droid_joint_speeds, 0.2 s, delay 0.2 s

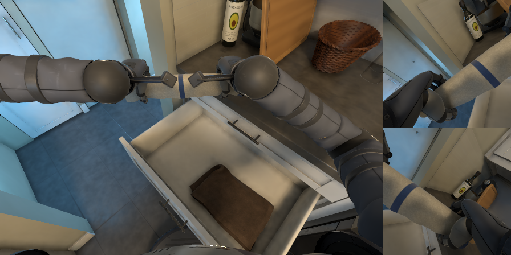R joints 53 32 -49 129 20 -102 58, 525 -113 1038, 29 -1 -96, 96 0 29, 47, tips 14 16 124, 21 78 126, 4 78 126, -12 71 122, -28 72 109. L joints 101 42 -102 129 39 -81 94, 525 112 1039, 29 0 -96, -96 0 -29, 53, tips 15 -11 124, 21 -78 125, 4 -79 126, -13 -73 122, -28 -74 109. Torso joints 695. Base. Camera 123 -3 1396, 58 -3 -81, -5 -100 0

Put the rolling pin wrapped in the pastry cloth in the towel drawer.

[0.00, -0.01, -0.01, 0.00, -0.01, -0.01, 0.00, 0.67, 0.000, 0.000, 0.000, 0.000, 0.000, 0.000, 0.000, 0.000, 0.000, 0.000, 0.000, 0.000, 0.000, 0.000, 0.000, -0.01, 0.00, 0.00, 0.00, -0.01, 0.00, 0.01, 0.61, 0.000, 0.000, 0.000, 0.000, 0.000, 0.000, 0.000, 0.000, 0.000, 0.000, 0.000, 0.000, 0.000, 0.000, 0.000, 0.000, 0.000, 0.000, -0.36]
